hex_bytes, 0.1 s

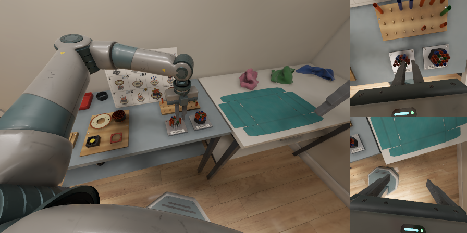R 498 249 226, 0 100 0, 98 0 -19, 128. L 25 449 385, 0 100 0, 97 0 23, 20. Base. Head 11 49. Camera 513, 0 75 66, 100 0 0

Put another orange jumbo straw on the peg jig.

800800800800800800000800800800800800800CBE800800800800800
